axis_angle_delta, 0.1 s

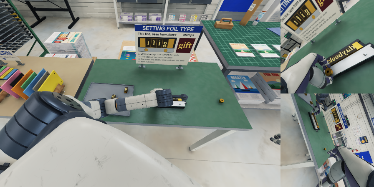R 469 -340 209, 41 -12 -91, 48 87 10, 96, tips 15 -12 123, 21 106 124, 4 106 125, -13 107 122, -28 104 102. L 477 178 53, 0 0 -100, -78 -62 0, 25, tips 15 -26 124, 24 -67 125, 6 -67 125, -10 -40 66, -21 -39 59. Base. Head 37 54. Camera 109 44 649, 47 36 -81, 60 -80 0

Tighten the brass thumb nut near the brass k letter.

right position: 0.0 0.0 0.0; thumb: 0.0 0.0 0.0; index: 0.0 0.0 0.0
left gripper: 0.7; thumb: 0.1 -0.8 -0.1; index: 0.0 0.4 0.0; middle: 0.0 0.5 -0.1; ring: 0.0 -0.1 -0.1; little: 0.0 0.0 -0.1
head: 0.1 -0.2
